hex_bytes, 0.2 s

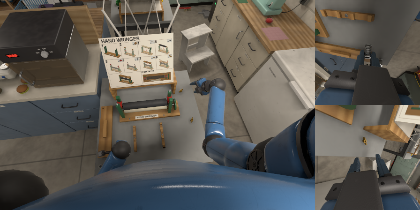R 244 774 550, -30 80 52, -51 -59 63, 49. L -212 826 152, -28 95 16, -1 16 -99, 21. Base. Head -7 62. Camera 930, 0 88 47, 100 0 0

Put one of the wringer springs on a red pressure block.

8008008008008008007B194F60771197B91B98BD14800800800800800
